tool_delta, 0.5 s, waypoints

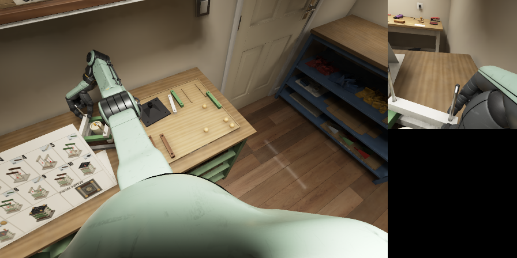R -508 597 474, 2 90 -44, -100 -2 -9, 5, tips 20 41 148, 21 77 150, 8 55 76, -14 52 68. Base. Camera 700, 0 83 55, 100 0 0

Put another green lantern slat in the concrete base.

R506500487500500500506t500494500i500502500m500499506r500498505 B500500500
